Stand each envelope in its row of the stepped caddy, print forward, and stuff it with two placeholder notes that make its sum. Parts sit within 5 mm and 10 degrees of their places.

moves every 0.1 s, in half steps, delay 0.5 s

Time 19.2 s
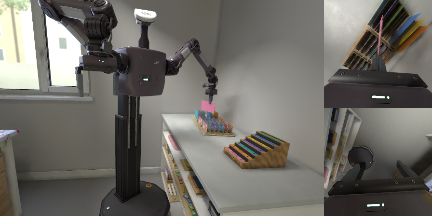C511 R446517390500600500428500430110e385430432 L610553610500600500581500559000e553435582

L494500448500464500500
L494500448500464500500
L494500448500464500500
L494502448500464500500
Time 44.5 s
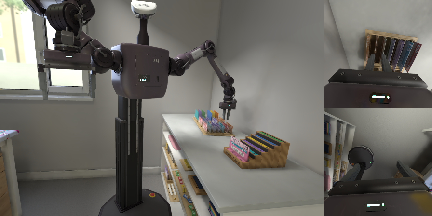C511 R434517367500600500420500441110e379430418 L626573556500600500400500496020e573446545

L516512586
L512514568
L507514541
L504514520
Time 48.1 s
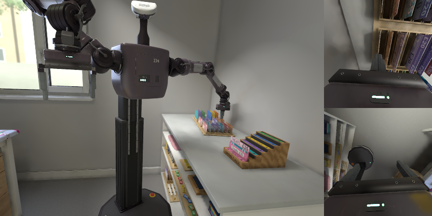C511 R434517368500600500420500441110e379430418 L636583601500600500400500501000e578476554

L475458408499496502500
L474474401497496501500
L473484400498496499500
L471490399500496500500
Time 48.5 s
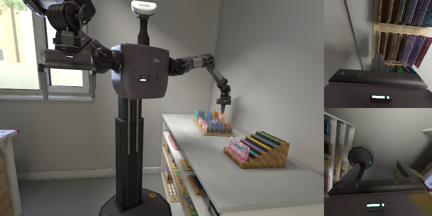C511 R434517368500600500420500441110e379430418 L635570598500600500400500501000e576462553

L472492398499496502500
L473494398499496502500
L473496398500496500500e490472475
L473494398e490474475
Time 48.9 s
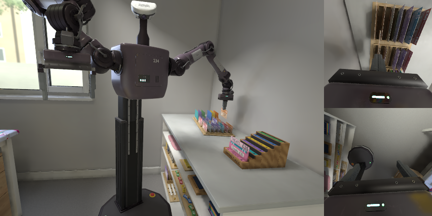C511 R434517367500600500420500441110e379430418 L631559578500600500400500499000e572444545

L473494398498498499500e492480480
L471494399498496499500
L471494399e495494497
L473494398499496502500e501506512
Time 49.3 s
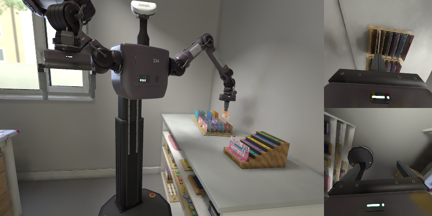C511 R434517367500600500420500441110e379430418 L625558555500600500400500496000e568435540

L473496398e507518521
L473496398500496500500e514520511
L475494399e520514492
L473494398498498499500e525512476
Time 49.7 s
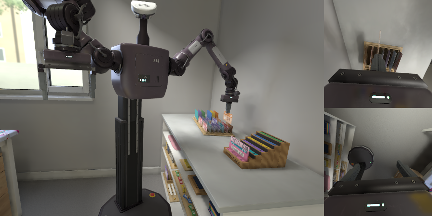C511 R434517367500600500420500441110e379430418 L620557532500600500400500493000e566430535

L471496399497496501500e527512471
L473494400499496502500
L473494398500498500500
L473496398500496500500
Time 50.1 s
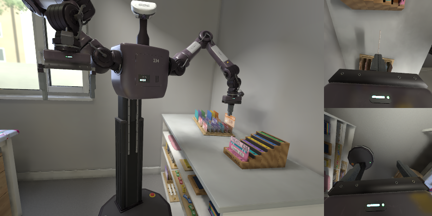C511 R434517368500600500420500441110e379430418 L614556507500600501400500490000e568433537

L473496398498496499500e525508434
L474498401498496499500e524514436
L474500406e526524441
L478502421e525530452
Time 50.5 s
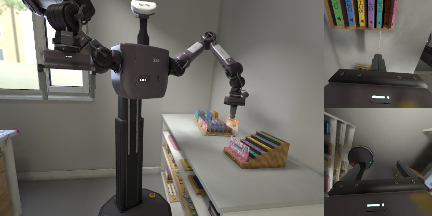C511 R434517367500600500420500441110e379430418 L609555487500600500401500488000e573435532

L483506439e520524459
L490508462
L493508481
L496506494
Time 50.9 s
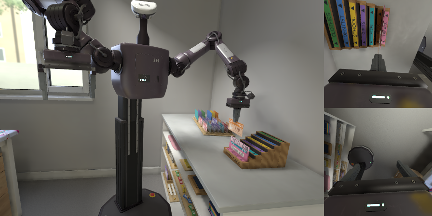C511 R434517367500600500420500441110e379430418 L603555462500600501401500485000e580440516

hold
hold
L499498502500498500500
hold
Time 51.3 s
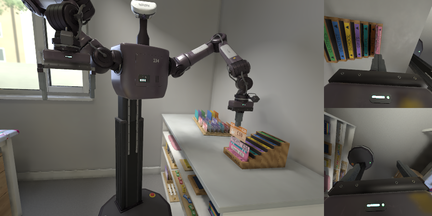C511 R434517367500600500420500441110e379430418 L601556450500600500401500485000e583443510

L501506503
L505520503
L507532503
L507540503
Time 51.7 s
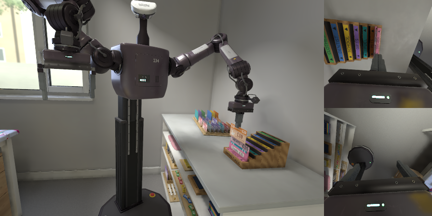C511 R434517367500600500420500441110e379430418 L600557449500600500401500484000e583443509

L509538504
L510526503
L510516503
L509510504
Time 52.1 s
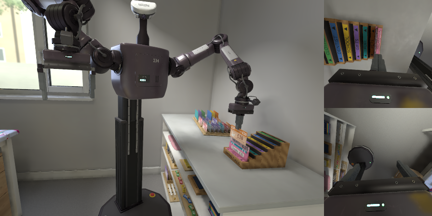C511 R434517367500600500420500441110e379430418 L601561449500600500401500484000e584445507

L505512504
L501518503
L500520500
L497520501
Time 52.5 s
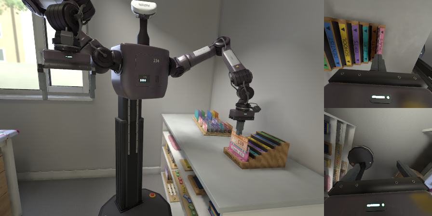C511 R434517367500600500420500441110e379430418 L603568450500600500401500484000e586448505

L497516501
L497512501
hold
L498500504
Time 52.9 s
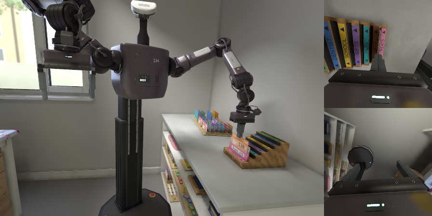C511 R434517367500600500420500441110e379430418 L604571450500600500401500484000e587450504

hold
hold
hold
hold
